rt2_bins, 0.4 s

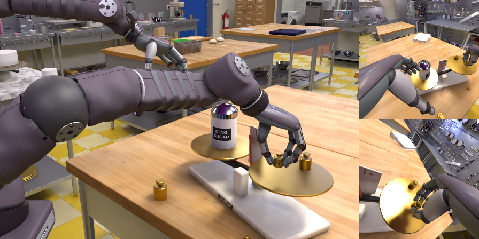R 764 130 196, 11 0 -99, 99 9 11, 15, tips 15 25 139, 21 55 141, 3 55 140, -12 50 136, -27 52 121. L 499 373 332, 25 -43 -87, -86 -50 0, 102, tips 15 17 139, 21 -101 140, 4 -100 141, -13 -101 136, -28 -104 121. Camera 522 -628 575, 1 94 -34, 100 -1 -1

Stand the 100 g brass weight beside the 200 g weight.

0 128 127 113 129 129 128 254 128 128 128 128 128 128 128 128 128 128 128 128 128 128 128 128 128 128 128 128 128 26 128 128 128 128 128 128 128 128 128 128 128 128 128 128 128
